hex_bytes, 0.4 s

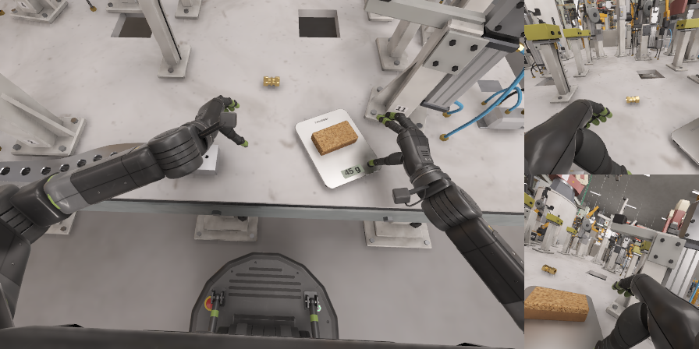R 291 517 315, -31 74 60, 9 -61 79, 96, tips 16 -11 124, 21 106 124, 4 106 125, -13 107 122, -28 104 102. L -63 481 343, 51 82 27, 26 15 -95, 90, tips 15 6 124, 21 -99 126, 4 -99 125, -13 -100 122, -27 -96 106. Camera 585, -1 92 40, 100 1 0

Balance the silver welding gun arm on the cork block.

8228437B28008008000008008008008008008008008008008008008008008008007227BF78D8087DD8080FC800800800800800800800800800800800800800800800
